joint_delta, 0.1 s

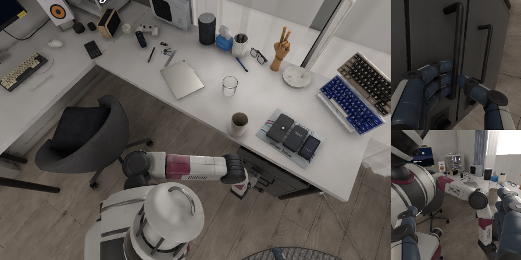R joints 166 68 58 121 11 -58 -1, 496 -110 647, -28 96 -7, 96 29 1, 126, tips 0 -75 145, 23 74 147, 0 74 147, -23 74 147. L joints 118 -9 8 74 46 48 -3, 740 205 37, 64 35 -69, -49 -50 -71, 4, tips 0 10 141, 23 -13 145, 0 -12 145, -23 -12 145. Torso joints 17. Camera 410 40 1250, 2 41 -91, 98 -20 -7

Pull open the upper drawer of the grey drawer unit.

R501501500501500500501500 L504492506517505510505496t500492496i500506497m500505498r500503499
